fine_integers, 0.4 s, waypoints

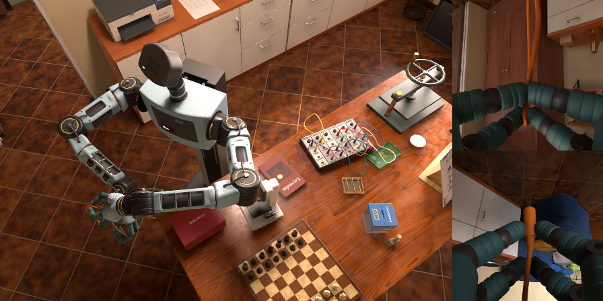R 557 -4 1016, 63 18 -75, -33 94 -5, 5, tips 19 -8 131, 19 13 131, -19 5 130, -19 -6 130. L 550 -8 1301, 28 -82 -50, 94 33 0, 0, tips 19 5 109, 19 -6 108, -19 -7 129, -19 6 129. Base. Camera 664 599 2265, -44 -30 -85, -47 88 -6
55673,-441,101567,-4336,23827,927,509,1865,-841,13065,1857,1288,13076,-1857,549,12989,-1857,-566,13000,54981,-829,130144,12625,17768,-7351,0,1857,507,10870,1857,-573,10778,-1857,-684,12921,-1857,625,12929,0,0,0

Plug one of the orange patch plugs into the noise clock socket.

49388,-2644,103882,-4331,23824,929,0,1867,462,12473,1857,-816,12023,-1857,-1155,12026,-1857,1251,12028,56182,-2792,130091,12628,17768,-7349,0,1857,-781,9747,1857,1245,8883,-1857,-319,12768,-1857,289,12796,0,0,0
